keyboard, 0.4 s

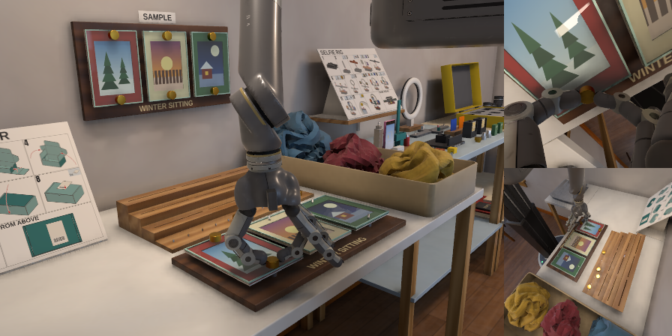R 27 356 702, 6 100 1, 99 -6 12, 17, tips 0 -22 157, 30 113 166, 0 18 159, -30 109 170. Camera 401, -1 25 97, 100 3 0

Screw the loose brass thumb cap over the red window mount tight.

> d1 s1 e19 x15 thumb 0 2 -2 index 0 -10 6 middle 0 -4 -3 ring 0 -1 1
